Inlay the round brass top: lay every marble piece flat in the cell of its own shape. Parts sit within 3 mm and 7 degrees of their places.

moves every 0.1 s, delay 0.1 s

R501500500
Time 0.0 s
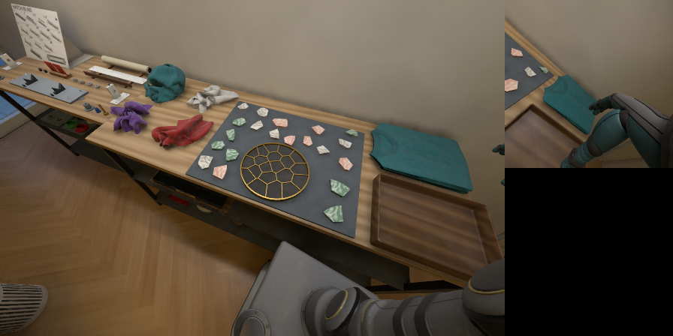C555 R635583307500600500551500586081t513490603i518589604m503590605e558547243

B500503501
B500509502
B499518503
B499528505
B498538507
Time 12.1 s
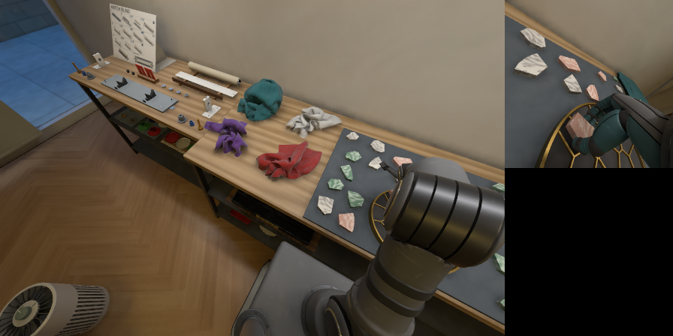C555 R625646320499600501596500526030t513517604i517558605m503560605e553554267

R498500500501499500500t499511498
R499504500
R500508499
R500510500
R500508500
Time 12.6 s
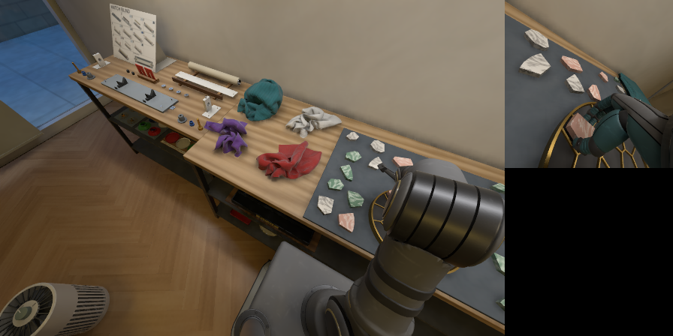C555 R624648320499600502596500527030t512517604i517558605m503560606e552554268

R500506500
hold
hold
hold
R500499500t502510498
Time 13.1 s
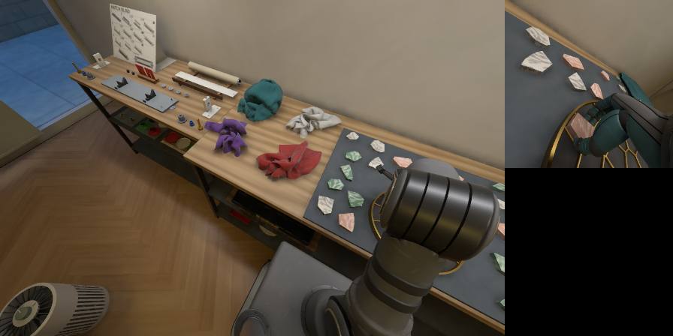C555 R624649320499600502596500527030t512517604i517558605m503560606e552555269

R500497500
R501496500501501500500
R501498500502501500500
R501501500
R500503500
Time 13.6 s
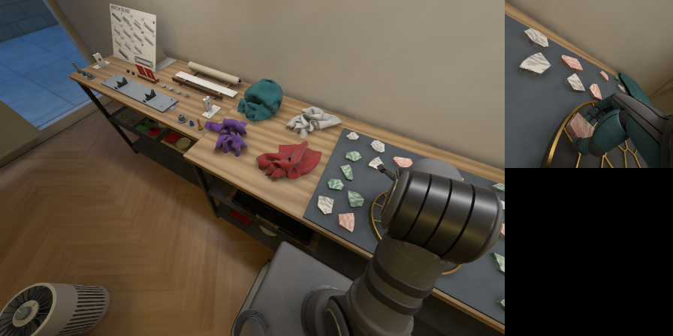C555 R624649320499600503597500526030t513517604i517558605m503560606e552555269

R501504500
hold
R500502500
hold
hold
R501498500
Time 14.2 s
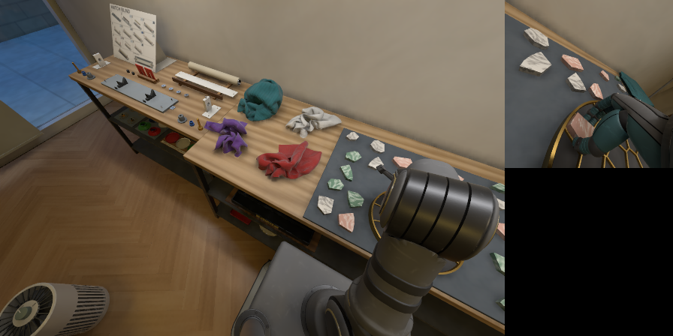C555 R624649320499600503597500526030t513517604i517558605m503560606e552555269

R501496500
R501496500501499500500
R501498500502498500500t499510498i500493498m500495498
R500501499
R500503499
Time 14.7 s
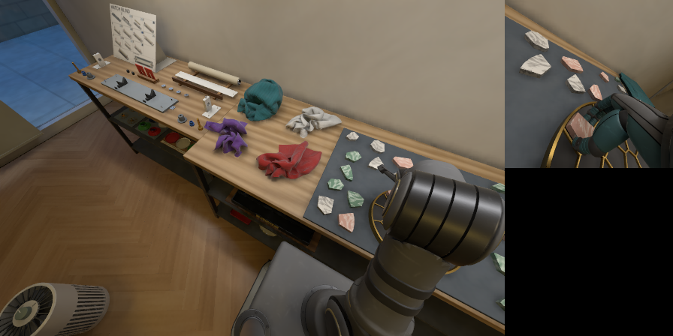C555 R624649320499600505596499528030t513516604i517558605m503559605e553554268

R501504500
hold
R501502500
hold
hold
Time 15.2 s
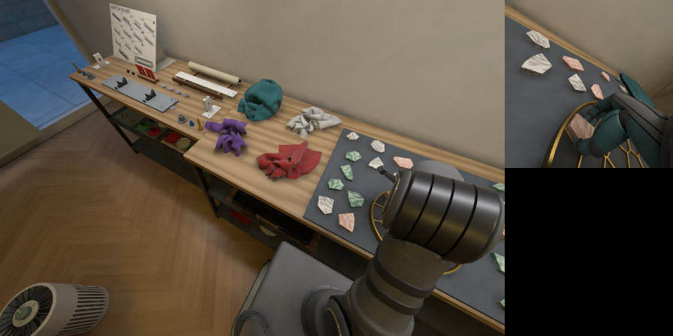C555 R624649320499600505596499528030t512516604i517558605m503559605e553554269

R501500500
hold
hold
Rt501511499i500495499
R501500500
hold
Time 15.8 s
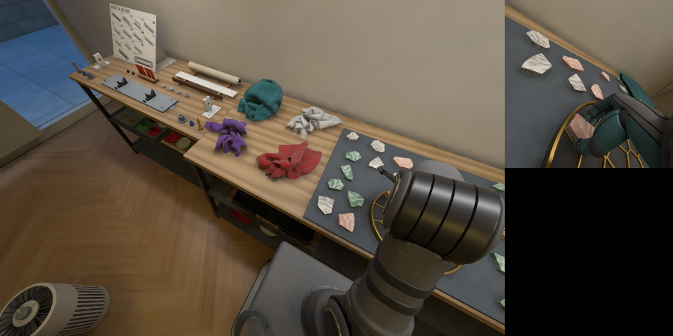C555 R624649320499600505596500528030t512516604i517558605m503559605e553554269

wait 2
Rt501508499i500496499m500497499
Rt500502500i500499500m500499500
Rt500499500i500501500m500501500
Rt500499500i500502500m500502500
Rt500498500i500502500m500502500
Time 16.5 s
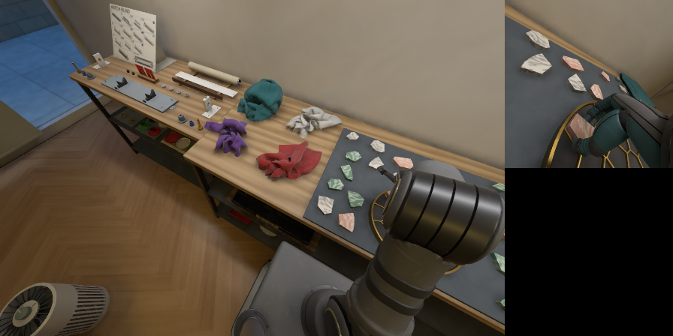C555 R624649320499600505596500528033t512514605i518559605m503561605e553554269

Rt500498500i500503500m500503500
Rt500497500i500503500m500503500
Rt500499500i500504500m500503500
hold
Ri500503500
R500499500
R500498500i500501500
R500496500
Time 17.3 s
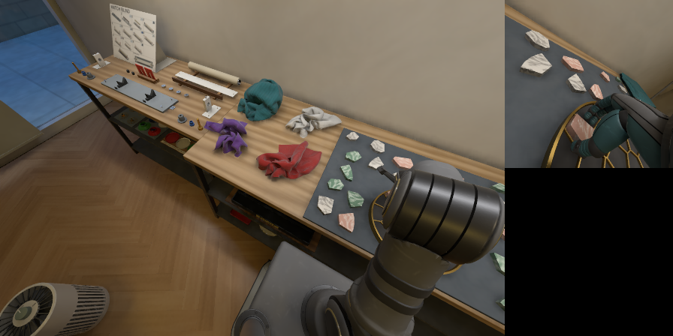C555 R624649320499600505596499528040t512512605i518565605m503565605e553554268

R501496500t500501500
R501497500
R501498500
hold
hold
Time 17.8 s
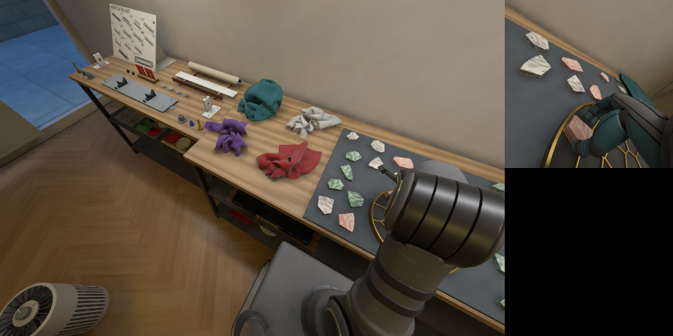C555 R624648320499600505596499528039t512513605i518565605m503565605e553554268

hold
R500495500
R500491500499500500500t500503500i500497500m501497500
R501492499497500500500t500505500i500495500m501495500
R502498499495500500500t500508500i500493500m500492500
R502501499496500499500t500511500i500490500m500492500
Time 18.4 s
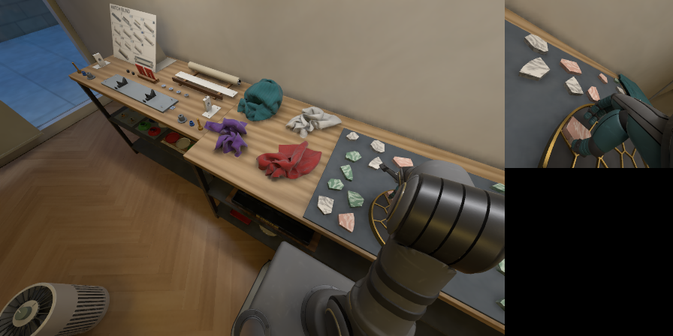C555 R625646320499600502596500528031t512517605i518561605m504560605e553553267

Rt501504499i500498499m500499499
R501500500t500501500i500499500m500498500
Rt500503500i500497500m500496500
Rt500503499i500497500m500498500
Rt500501500i500499500m500499500
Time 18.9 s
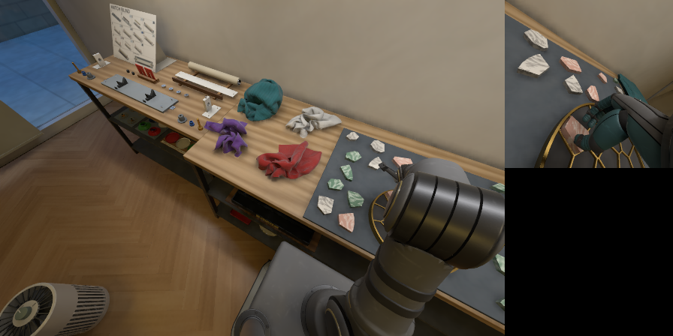C555 R625646320500600500596500528020t513523605i518556605m503555605e552554267

Rt500501500i500499500m500499500
Rt500504500i500497500m500498500
Rt500501500i500499500
Rt500502500i500499500
Rt500499500
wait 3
R500502500
R500503500
R500504500
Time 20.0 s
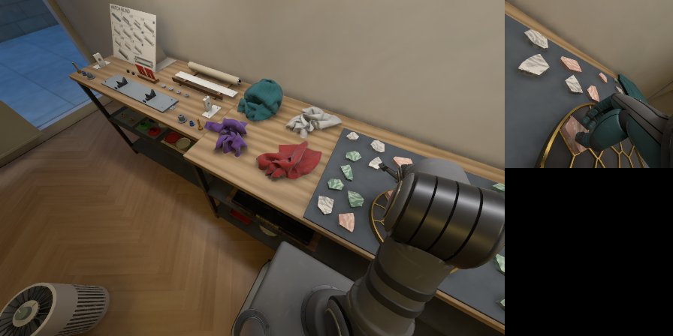C555 R625646320500600500596500528015t513526604i518553605m504553605e552554268

R501503500
R501500500
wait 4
Rt500501501
hold
hold
R501501500500500501500
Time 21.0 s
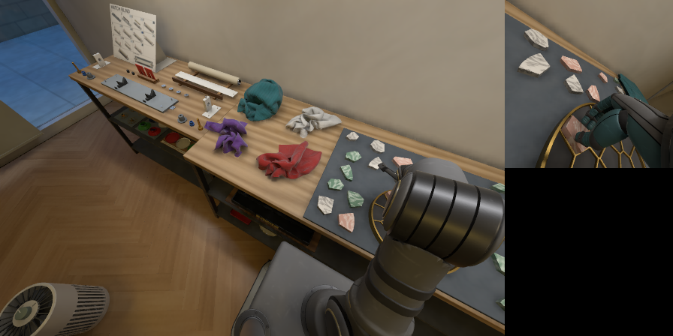C555 R625646320500600500596500528014t513526605i518553605m504553605e553554268

R501502500
R502502500500501500500
R502502501
R502502501500502500500t500500499
R502502501
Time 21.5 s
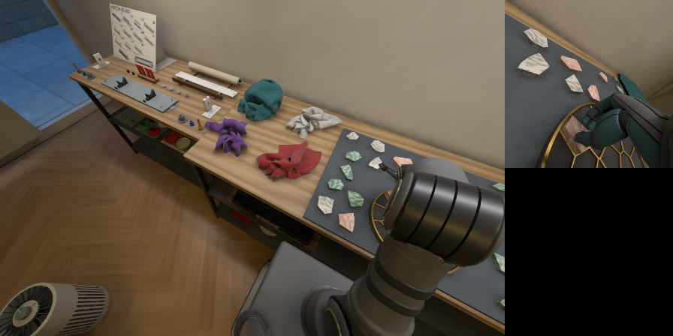C555 R625647320499600500596501526014t512526605i518553605m504553605e553554268

R502502501
R502501501499501500500
hold
R501499501
R501497501t500499500i500501500m500502500
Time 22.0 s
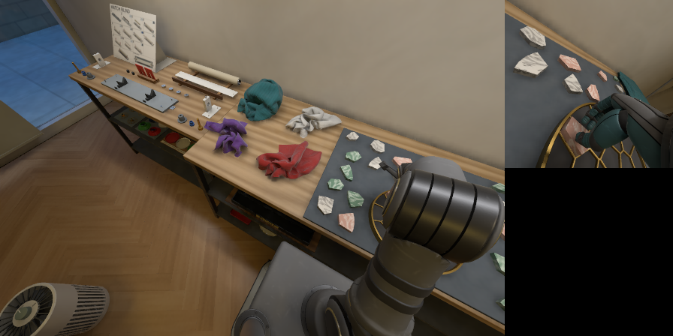C555 R626647320499600499597501525015t512526604i518553605m504553605e553555269

R501495501t500492500i500507500m500507500
R500496500t500487500i500513500m500513500
R500496499t500484500i500516500m500516500
R500497499t500496500i500506500m500506500
R501497500t500499500
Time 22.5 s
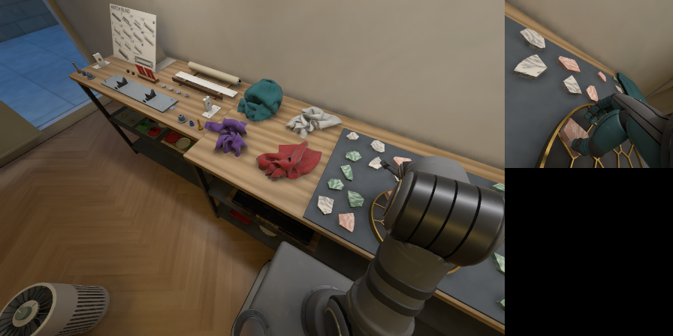C555 R626645320499600499597501525042t512512604i518567605m503567605e553554268

Rt500496500i500503500m500503500
Rt500491500i500507500m500508500
hold
hold
Ri500502500
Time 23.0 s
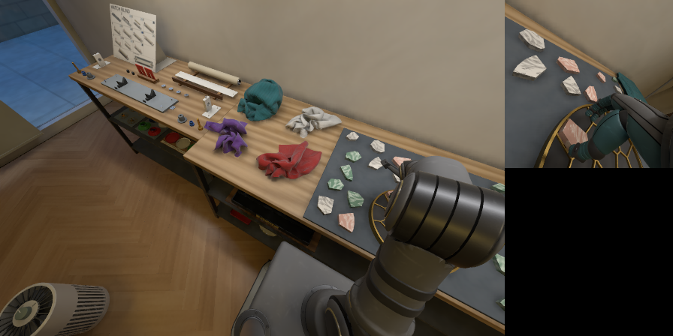C555 R626645321499600499597501525056t512505604i518573605m503574605e553554268

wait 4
Rt500503500i500498500m500497500
R499503499t500509500i500492500m500492500
R498505498t500512500i500488500m500488500
R498504497t500512500i500488500m500488500
R499502498t500511500i500488500m500488500
R500500499501500499500t500510500m500489500
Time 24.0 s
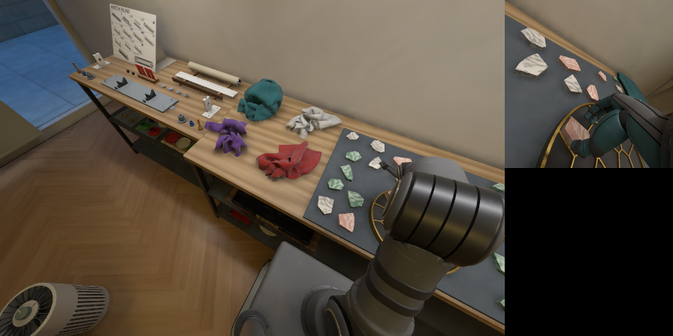C555 R625646320499600499597501525029t513518605i518560606m503560605e552554268

Rt500508500i500494500m500495500
Rt500503500i500496500m500496500
Rm500499500
R501500500t501504499i500495499m500497500
Rt500502500i500498500m500499500
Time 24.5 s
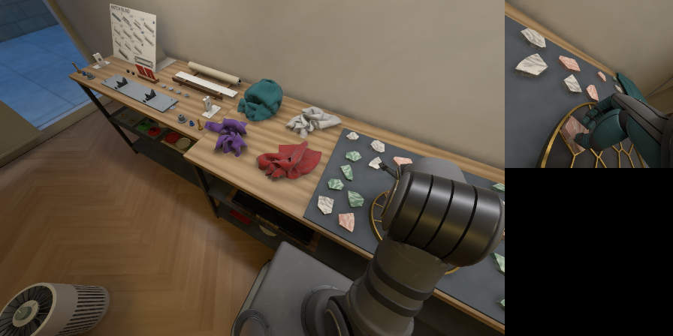C555 R625646320500600500597500525014t513526604i518552605m503553605e552554268

Rt500506499i500496499m500498499
Rt500499500i500502500m500501500
Rt500499500i500502500m500501500
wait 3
R500501500
R500503500
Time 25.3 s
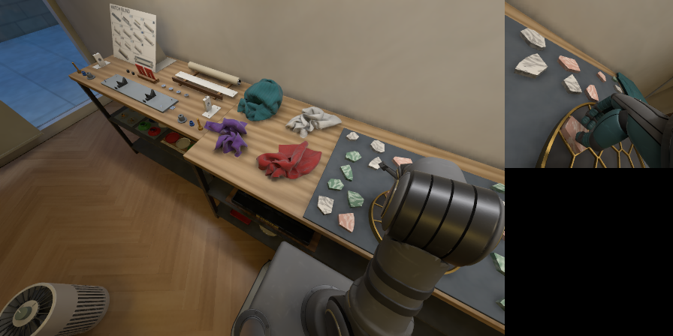C555 R625646320500600500597500525014t513526604i518553605m503553605e552554268

R501504500
R501503500
R500500500
hold
hold
R501500500
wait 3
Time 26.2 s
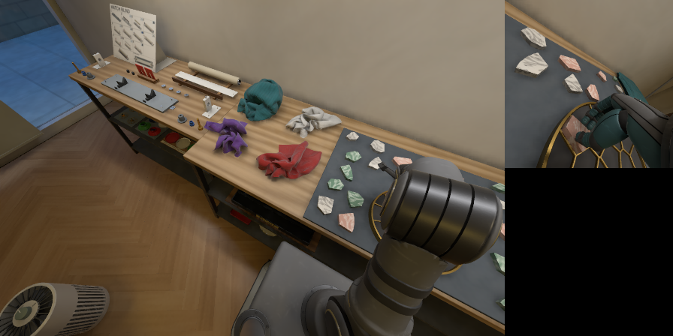C555 R625647320500600500597500525014t513526604i518553605m503553605e552554269

R501501500499500501500t500499501
hold
R501501501
R502501501500501500500
hold
R502502501
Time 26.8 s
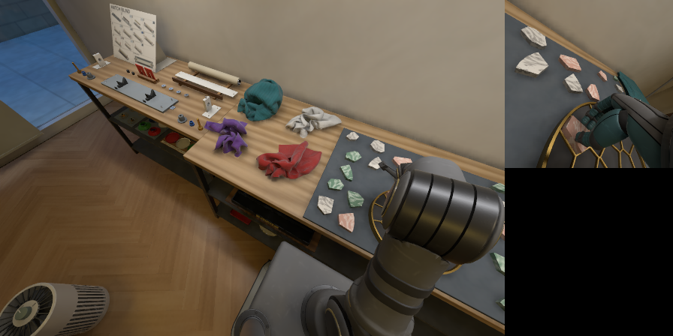C555 R625647320499600499597501525014t512526605i518553605m503553605e553555269

R502502502500501500500
Rt501500500
R501501501
R501499500t502501499
R501497500t502499499i500502500m500502500
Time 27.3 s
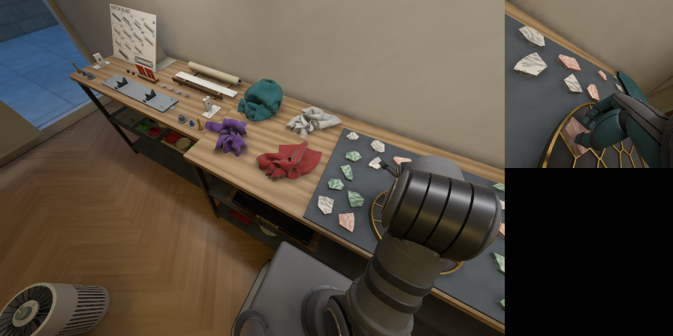C555 R626647321499600499597501524015t511525605i518553605m503553605e553555269

R501496500t501493499i500508500m500508500
R501496500t500487500i500513500m500513500
R501496500t500484500i500516500m500516500
R501496500t500499500i500501500m500501500
Rt500498500i500501500m500501500
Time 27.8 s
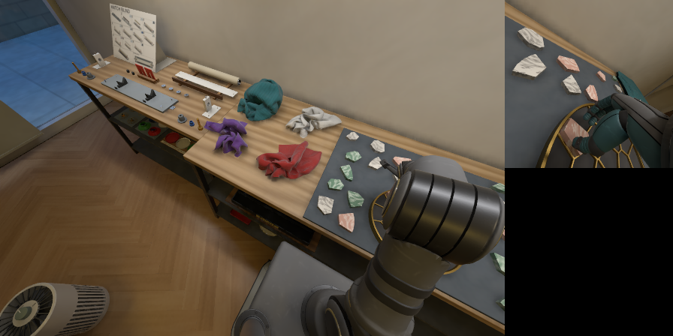C555 R626645321499600499597501524041t513513604i518567605m503567605e553554268

Rt500495500i500504500m500504500
Rt500490500i500510500m500510500
Rm500508500
hold
hold
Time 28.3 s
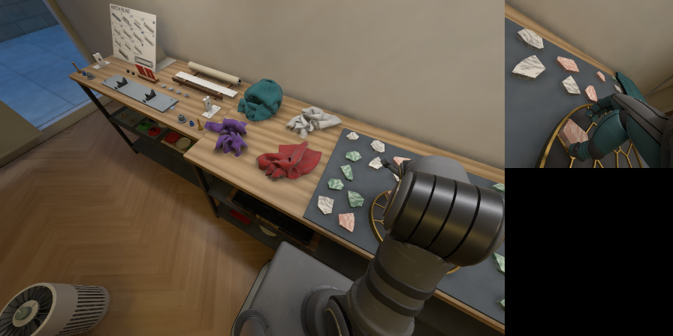C555 R626645321499600499597501524055t513506604i518573605m503573605e553554268

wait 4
R500500500t500504500i500498500m500497500
R499503499t500510500i500492500m500492500
R499505497t500513500i500488500m500488500
R499504497t500512500i500488500m500488500
Rt500510500i500488500m500488500
Rt500510500i500489500
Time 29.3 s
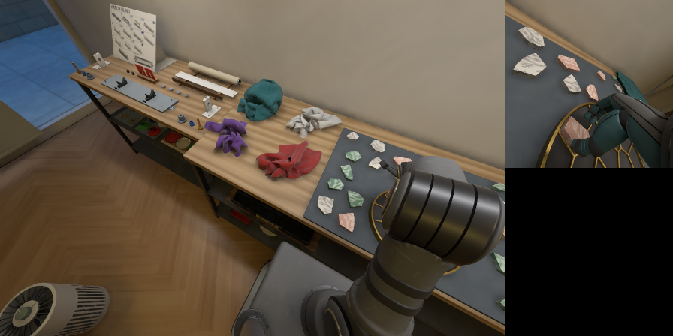C555 R625646320499600499597501524031t513518605i518562605m503561605e552554268

Rt500503500i500494500m500495500
Rt500503500i500496500m500496500
Ri500498499m500499499
Rt500505499i500495499m500498499
Rt500501500i500499500
Rt500503499i500498500m500498500
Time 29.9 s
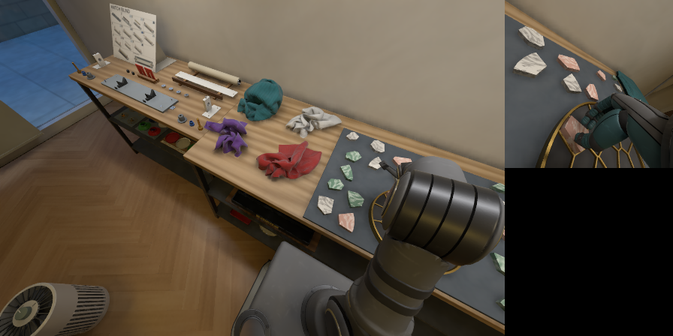C555 R625646320499600499597501524013t513526604i518551605m503552605e552554268

Rt499500500i500502500m500500501
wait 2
R501501500501500499500
R501503500
R500503501
R500503500
R500503500
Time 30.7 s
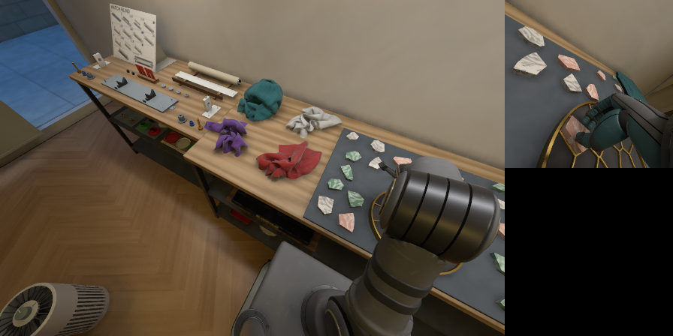C555 R625647320500600500597500524014t512526604i518553605m503553606e552555269

R501503500
R501502500
R501502500
R500503500
R500503500
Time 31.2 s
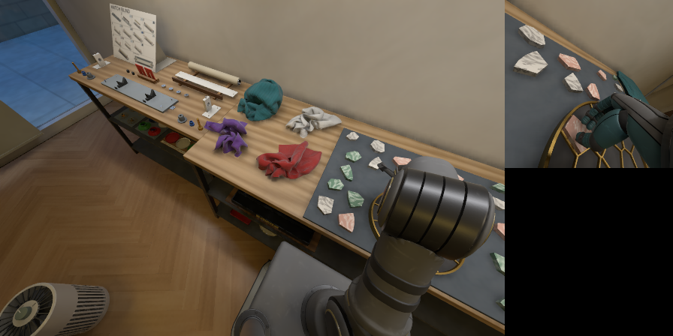C555 R625648320500600500597500524014t512526604i518553605m503553605e552555270

R501500500
Rt501500501
hold
R500500500
hold
Rt501500500
hold
R500497500
R500493500
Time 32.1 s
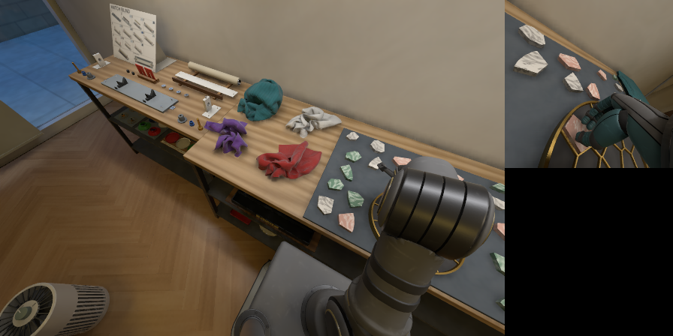C555 R625648320500600500597500524014t513526605i518553605m503553606e552555270

R501491500
R501491500
R501495500499501500500t499500500
hold
hold
